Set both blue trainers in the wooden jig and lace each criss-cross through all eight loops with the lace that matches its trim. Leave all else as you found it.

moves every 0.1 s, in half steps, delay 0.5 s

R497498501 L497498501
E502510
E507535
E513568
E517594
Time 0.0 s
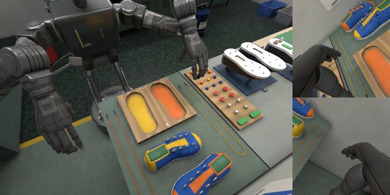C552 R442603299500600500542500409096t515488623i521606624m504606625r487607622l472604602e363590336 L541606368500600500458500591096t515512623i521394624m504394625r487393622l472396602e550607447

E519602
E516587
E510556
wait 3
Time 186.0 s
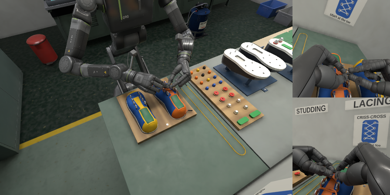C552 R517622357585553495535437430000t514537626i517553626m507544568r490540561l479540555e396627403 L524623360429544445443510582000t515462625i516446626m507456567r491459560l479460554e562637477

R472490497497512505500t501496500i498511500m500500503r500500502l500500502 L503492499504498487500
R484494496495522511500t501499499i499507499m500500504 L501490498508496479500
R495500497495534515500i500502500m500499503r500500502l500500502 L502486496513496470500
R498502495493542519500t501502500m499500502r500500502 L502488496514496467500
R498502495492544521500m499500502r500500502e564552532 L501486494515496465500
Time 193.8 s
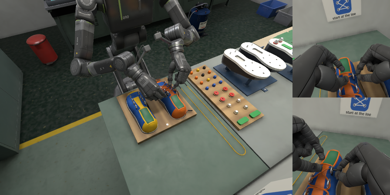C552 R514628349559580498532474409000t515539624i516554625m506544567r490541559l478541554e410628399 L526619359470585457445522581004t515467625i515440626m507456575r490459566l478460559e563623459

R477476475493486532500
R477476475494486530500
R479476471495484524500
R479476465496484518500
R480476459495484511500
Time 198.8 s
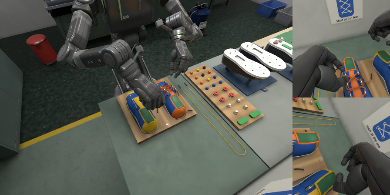C552 R503616329499599485588494453008t517530607i518564608m506543574r490540566l479539560e418597382 L527612366470585457445522581004t515467625i515440626m507456575r490459566l479461560e567621461

R511518523498496508500i500499500m500500501r500500501
R505518512t500503499i500497499m500500499r500500499l500500499
R502518505t500501500i500499500m499500500r500501500l500499500
R501518503t500503499i500498499m500500499r500500499l500500499
R499518502t500500501i500502501m500500501r500500501l500500501
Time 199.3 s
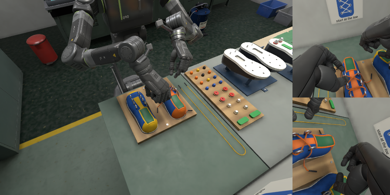C552 R508621339489598482590502456007t517531606i518562607m506543573r490540565l479540559e422598382 L527612366470585457445522581004t515467625i515440626m507456575r490459566l479461560e567621461

R499518502
R499522502
R499526502
R499530502
R499530502
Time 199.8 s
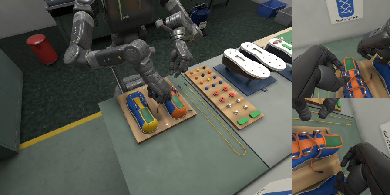C552 R509626340487597481590504457004t517533606i518560607m506543573r490540565l478539559e422601383 L527612366470585457445522581004t515467625i515440626m507456575r490459566l479461560e567621461

R501532503
R501530503
R501530503
R499528502
R499518502
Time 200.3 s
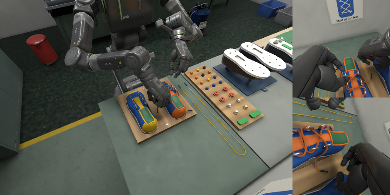C552 R509634340487597482590504457005t517532606i518562608m506543574r490540566l478539560e421604384 L527612366470585457445522581004t515467625i515440626m507456575r490459566l479461560e567621461

R499510502
hold
hold
hold
hold
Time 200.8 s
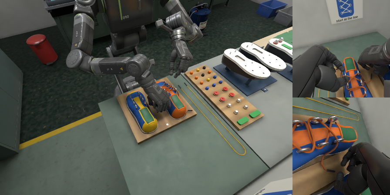C552 R509641340487597482590504457005t517532606i518562608m506543574r490540566l478539560e421608385 L527612366470585457445522581004t515467625i515440626m507456575r490459566l479461560e567621461

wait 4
R499504502
R499510502
R499520502
R499522502e497504501
R499518502
R499508502
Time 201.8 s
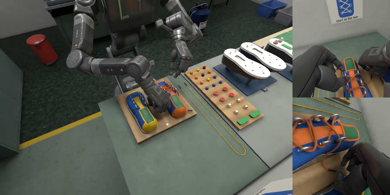C552 R509642340488597481590503457005t517532606i518562608m506543574r490540566l478539560e421608386 L527612366470585457445522581004t515467625i515440626m507456575r490459566l479461560e567621461

R499502502
hold
hold
hold
hold
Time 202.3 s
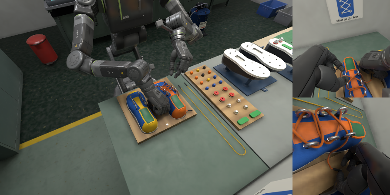C552 R508647340487597481590504457005t517532606i518562608m506543574r490540566l478539560e420609386 L527612366470585457445522581004t515467625i515440626m507456575r490459566l479461560e567621461

R501500503
hold
R501500503
R499500502
hold
R499500502
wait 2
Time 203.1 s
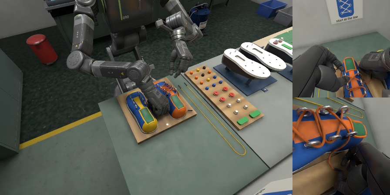C552 R508647340487597481590504457005t517532606i518562608m506543574r490540566l478539560e420610386 L527612366470585457445522581004t515467625i515440626m507456575r490459566l479461560e567621461

R501500503
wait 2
Rt500503500i500497500
Rt500505500i500495500
hold
Ri500495500
Ri500495500
Rt500501500
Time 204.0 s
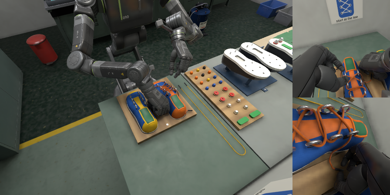C552 R509648340488597481590503457004t517533606i518561608m506543574r490540566l478539560e420610386 L527612366470585457445522581004t515467625i515440626m507456575r490459566l479461560e567621461

Rt500502500i500495500
Rt500504500
Rt500500499i500499500
Rt501503498i501498498m500500499r500500499l501500499
Rt501504497i501497497m500500497r500500497l501500497
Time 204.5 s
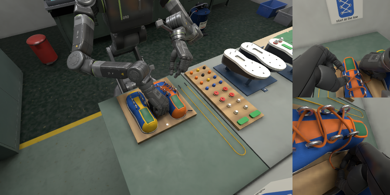C552 R509648340488597481590503457000t517538607i519554608m506543574r490540566l478539560e420610386 L527612366470585457445522581004t515467625i515440626m507456575r490459566l479461560e567621461

R499498502i501496498
R499498502m500500497r500500497l500500497
Rm500500497r500500497
Rm500500497r500500497l500500498
Rm500500497r500500497l501501498
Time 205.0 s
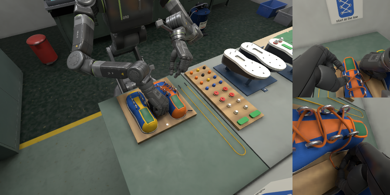C552 R509648340487597481590504457000t518538607i519553608m506543573r490540565l479539558e420610386 L527612366470585457445522581004t515467625i515440626m507456575r490459566l479461560e567621461

hold
Rm500500497r500501498l500501498
hold
hold
R499494502m500501499r500501499
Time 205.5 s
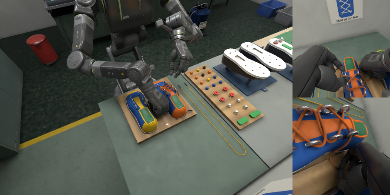C552 R509648340487597481590504457000t518538607i520553608m506543567r490540559l479540554e420610386 L527612366470585457445522581004t515467625i515440626m507456575r490459566l479461560e567621461

R499488502
R499472502
R499458502
R501448503
R501446503
R501446503
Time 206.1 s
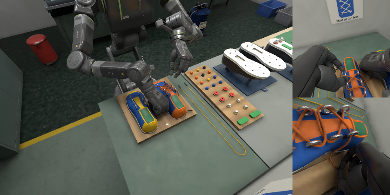C552 R508647340487597482590504457000t518538607i520553608m506544564r490541558l478541552e420610386 L527612366470585457445522581004t515467625i515440626m507456575r490459566l479461560e567621461

R500446500
R500446500497502501500
R500446500
R500452496492504503500
R498460490488504505500
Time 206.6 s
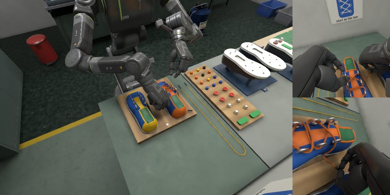C552 R508636340487597481590503457000t518538607i520553608m506544564r490541558l478541552e421605384 L527612366470585457445522581004t515467625i515440626m507456575r490459566l479461560e567621461

R498474486485506508500
R498488486483506507500
R498498486481506506500
R499498484481506506500
R497498483481508506500
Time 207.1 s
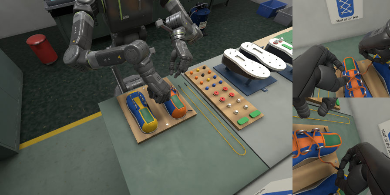C552 R508624338485596477589503455000t518538607i520553608m506544564r490541558l478541552e423599382 L527612366470585457445522581004t515467625i515440626m507456575r490459566l479461560e567621461

R496496480483508507500
R493494479486506506500
R488492474491502504500
R482490473495500502500
R480488472
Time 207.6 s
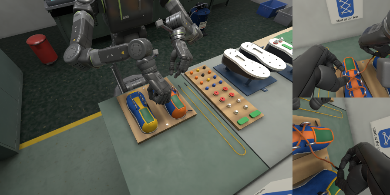C552 R507622333478590464586501450000t518538607i520553608m506544564r490541558l478541552e424598382 L527612366470585457445522581004t515467625i515440626m507456575r490459566l479461560e567621461

R480488472
R482486473
R482486473
R480486472
R480488472
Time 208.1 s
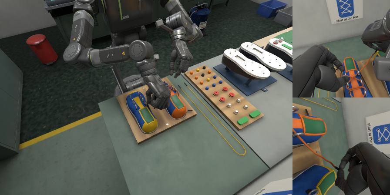C552 R504621326474587458585500447000t518538607i520553608m506544564r490541558l478541552e424597381 L527612366470585457445522581004t515467625i515440626m507456575r490459566l479461560e567621461

R480486472
R482486473e496484496
R482488473
R482488473
R482488473
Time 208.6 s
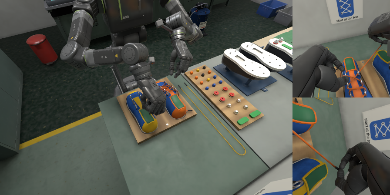C552 R499618319474587458585500447000t518538607i520553608m506544564r490541558l478541552e422595381 L527612366470585457445522581004t515467625i515440626m507456575r490459566l479461560e567621461

R482486473
R483488476
R488490483
R493494492
R498494499
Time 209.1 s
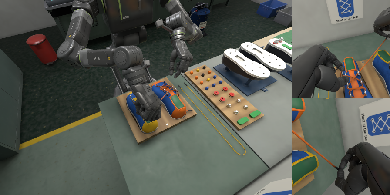C552 R495616311474587458585500448000t518538607i520553608m506544564r490541558l478541552e421592380 L527612366470585457445522581004t515467625i515440626m507456575r490459566l479461560e567621461

hold
hold
R499498502
hold
hold
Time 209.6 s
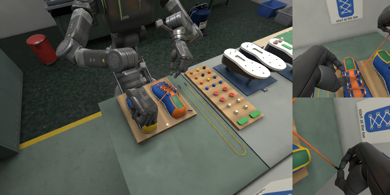C552 R492614307474587458585500448000t518538607i520553608m506544564r490541558l478541552e421591380 L527612366470585457445522581004t515467625i515440626m507456575r490459566l479461560e567621461

R506498505501500498500
R517496511504500496500
R539496524510498494500
R562496538516496490500
R578496546521496490500
R581500547521496488500
R578516546521496488500
R571538542520496487500
R550560530513496491500
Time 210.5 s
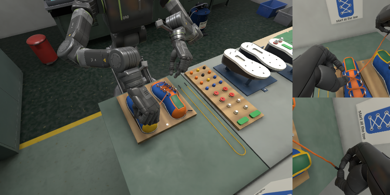C552 R498614310477590462585500448000t518538607i520553608m506544564r490541558l478541552e425590380 L527612366470585457445522581004t515467625i515440626m507456575r490459566l479461560e567621461

R529574519507498495500
R511582510504500497500e502534510
R502582505
R497582501
R499576502t501503498i500497498r500501500
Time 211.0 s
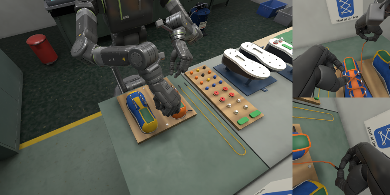C552 R517620321488597478587500451000t518538607i520553608m506544564r490542558l478541552e438593382 L527612366470585457445522581004t515467625i515440626m507456575r490459566l479461560e567621461

R501554503t500501499i500499499r500501500
R499532502t500499500i500501500r500499500
R499512502t499494501i499507501m500499503r500500502l500500502
Rt500493501i499509501m500500506r499500504
Rt500494501i499507500m500500506r500500504l500499505
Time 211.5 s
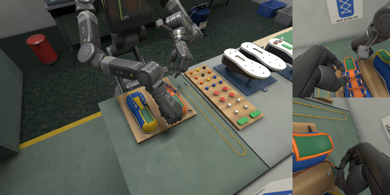C552 R520641323489598481587500451000t518538607i520553608m506544564r490542558l478541552e438602385 L527612366470585457445522581004t515467625i515440626m507456575r490459566l479461560e567621461

Rt500496501m500500506
Rt500497501r500500502l501499504
R499494502t500497501r500500502
R499476502m500500501
R499450502m500500501r500500502
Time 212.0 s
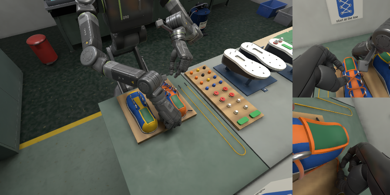C552 R520647323489597480587500451003t517534606i519560608m506544569r490542561l478541554e438604386 L527612366470585457445522581004t515467625i515440626m507456575r490459566l479461560e567621461

R499416502t501502500
R499394502t500502500r500499501
R501382503t500502500r500499501
R501394503
R501422503
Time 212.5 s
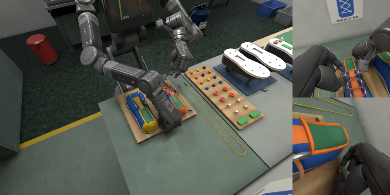C552 R520645323489597481587500451008t517530607i518562608m506543573r490541564l479539559e438602385 L527612366470585457445522581004t515467625i515440626m507456575r490459566l479461560e567621461

R499454502
R499480502
hold
hold
hold
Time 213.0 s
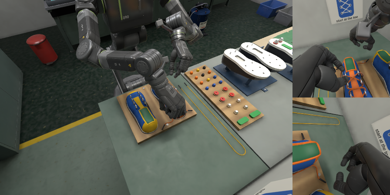C552 R520619323490597480587500451006t517532607i518562608m506543574r490540566l479539559e439591382 L527612366470585457445522581004t515467625i515440626m507456575r490459566l479461560e567621461

Rt500500501i499501502
Rt501494508i498510511
Rt501477517i497526517
Rt498464515i497534513
Rt498467507i500528504
Rt498480500i501516498
Rt499491498
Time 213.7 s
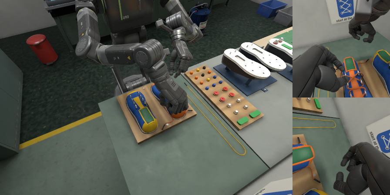C552 R520616323489597481587500451007t517531608i518563610m506543574r490540566l479539559e440590382 L527612366470585457445522581004t515467625i515440626m507456575r490459566l479461560e567621461

hold
hold
Le486512497
Re498494499 Le458532495
Le434548494
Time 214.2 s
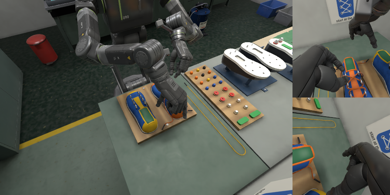C552 R520616323489597481587500451068t516490624i515604624m506543574r490540566l479539559e440590382 L527612366470585457445522581004t515467625i515440626m507456575r490459566l479461560e567621461

Le423548493
Le419544493
L499498502e414536493
Le416528494
Le443516494
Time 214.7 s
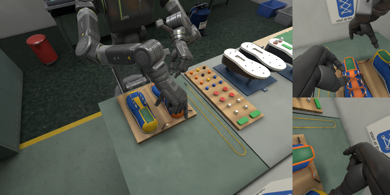C552 R520616323489597481587500451071t516488623i515606624m506543574r490540566l479539559e439589382 L527612366470585457446522581004t515467625i515440626m507456575r490459566l479461560e560627460

hold
hold
hold
hold
Rt500503501 L501498503t500499500i500501500
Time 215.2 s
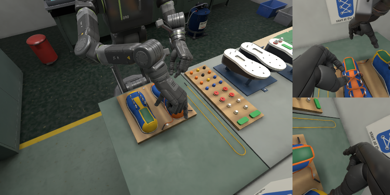C552 R520616323489597481587500451071t516488623i515606624m506543574r490540566l479539559e439589382 L527612366470585457446522581004t515467625i515440626m507456575r490459566l479461560e540635459

R499492502t500511501i500494501 L504502504499504497500t500498499i500502499
R499484502t500516501i500489502 L509508509500512496500t501493498i501507498m500500498r500500499l500499498e535500515
R501470503t499513500i499488501 L520520514498530490500t500499500i500501500m499500500r500501500l500499500e580494533
R502460505498502499500t499511500i499487500 L531530522496546485500t500497499i500503499m500500499r500500499l500500499e611488551
R500460513488512492500t500512500i500489500 L542540528498558481500t500502501i500499501m500500501r500500501l500500501e607484558
R499470524477522484500t500514500i500489500 L543542530500562478500t500498501i500502501
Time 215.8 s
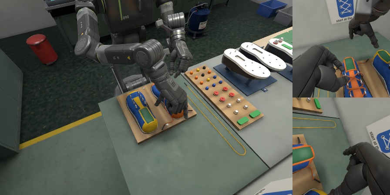C552 R520616323489597481587500451069t516490624i515605624m506543574r490540566l479539559e439589382 L527612366470585457446522581003t515466624i516440626m507456575r490459566l479461560e541636459

R496488543467536472500t500512500i500488500 L539540529503562477500i500502501
R496498561463544462500t500509500i500488500 L536540527504560478500t500496500i501505500
R498502580464546451500t500508500i500488500 L537538525506558479500t500495500i501505500
R499502591465544445500t500509500i500487500 L537538525507558477500t500496499i501504499m500500499r500500499l500500499
R500504598471542438500t500510500i501489500 L535540524510556476500t500492497i501508497m500500497r500500497l500500497
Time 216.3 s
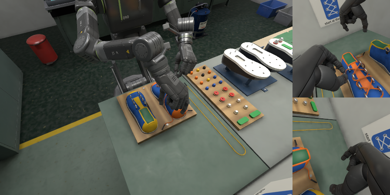C552 R520608324492597476585494447037t515512625i515585625m506543574r490540566l479539559e436589381 L534620371468589467479527594000t515463624i516444625m506456574r490460566l479461559e563633470

R499504600475538434500t500504500 L534540526513556475500t500494498i500505498
R499504600479534429500t500504500 L532538525515552474500t500495499i500501500m500500498
R497504599483530427500t500503499i500495499e521586560 L529534523514548476500i500499500l501500500
R497506599488522425500t501506498i501493498m500500497r500500497l500500498e521580564 L521526517512536481500t500495499m500500501r500500501l500500501
R496506601492516427500t500501500i500501500m500500501r499500500l500500501e521574566 L513514511508522488500t501494498i501503499l500500501
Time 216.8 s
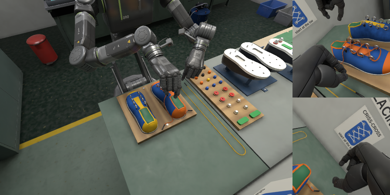C552 R520607340513584447549448430012t515527625i515565626m506543574r490540566l479539559e427609386 L543631378475596487534521592000t515460625i517449625m506456574r490460566l479461559e574625473

R498506602496510442500m500500501r500500501l500500501e524562564 L504506504504510493500t500496499i500499500l500500501
R502504604498504459500i499504501e529546557 Lt500497499m500500501r500500501l500500501
R504502603499502479500e534534548 Lm500500501
R503500605e540526545 Lm500500501l500500501
R503500605 Lm500500501r500500501
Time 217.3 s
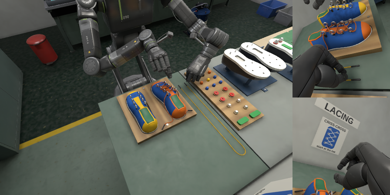C552 R521607365543557430490426434000t516535623i516556624m506544573r490540564l479539558e431631401 L551640384492600505569502573000t515461625i517450625m506456572r490460564l479461558e577618469

R504502603500500500500e537538574
R503518600e523554601
R503538593e503556614
R502570577e478546597
R501594561e464532567
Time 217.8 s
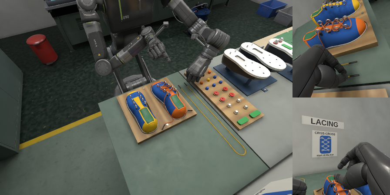C552 R522607391554543427469430436003t515533624i516560625m506544574r490540566l479539560e440640414 L552640384494600506571500571000t515461625i517450625m506456573r491460565l478461559e577618468

R497610537e458520535
R497614519e461514521
R497608505e467508512
R498598504e477506511 Lt500497499
R497570501
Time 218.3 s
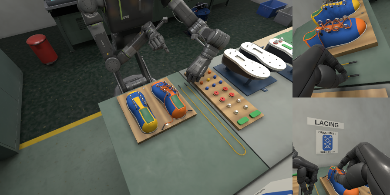C552 R523618413553543427469430436003t515533624i516560625m506544574r490540566l479539560e439651438 L552640384494600506571500571000t515461625i517450625m506456574r491460566l478461559e577618468

R497540501
R498514499
Li500499500
hold
R497498501
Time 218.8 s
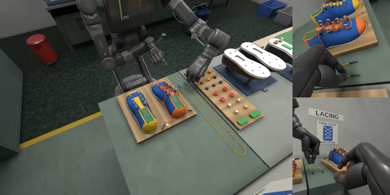C552 R523645417553543427469430436003t515533624i516560625m506544574r490540566l479539560e432654441 L552640384494600506571500571000t515461625i517450625m506456574r491460566l478461559e576618468

hold
hold
Li500498500
L496498500
hold
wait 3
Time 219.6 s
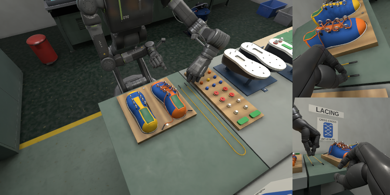C552 R523648417553543427469430436003t515533624i516560625m506544574r490540566l479539560e431654442 L552640384494600506571500571000t514461625i517450625m506456574r491460566l478461559e577618468

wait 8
L497498501500504500500
L496500500500510500500
L496510500500516500500
R496500498 L496520500500520500500
L497530501500516500500
R497498501 L497534501500510500500
L497528501
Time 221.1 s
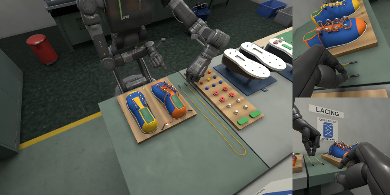C552 R523648417553543427469430436003t515533624i516560625m506544574r490540566l479539560e431654442 L552641384494600506572500570000t515461625i517450625m506456574r491460566l478461559e576618468

L497516501
hold
hold
hold
L497498501
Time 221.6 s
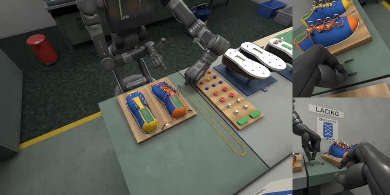C552 R523648417553543427469430436003t515533624i516560625m506544574r490540566l479539560e431654442 L551647384494600507580500560000t515461625i517450625m506456574r491460566l478461559e574619466

L497500501
hold
hold
L497502501
hold
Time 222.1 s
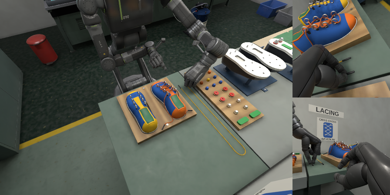C552 R523648417553543427469430436003t515533624i516560625m506544574r490540566l479539560e431654442 L551649384495600507580500560000t515461625i517450625m506456574r491460566l478461559e574619467

L498500504500496500500
L496500509500486500500t501491497i501505498m500500497r500500498l501500498
L490502515500474500500i501506498r500500497
L485500521500466500500t501491498m500500497l501500497
L481500529500462500500m500500497r500500497
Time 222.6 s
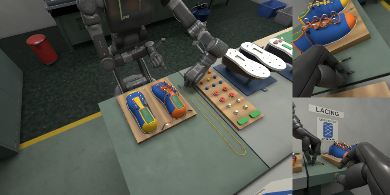C552 R523648417553543427469430436003t515533624i516560625m506544574r490540566l479539560e431654442 L551649384494600507580500560000t514461625i517450625m506456574r491460566l478461559e574620467

L480500530500460500500m500500497r500500497l500500498
L480502530500460500500t502491498i500505498m500500497l500500498
L480502530502460501500m500500497r499499498
L479500529502462501500t503498500i499497501m500500499l500499499
L479500529501460498500t505489498i501506498
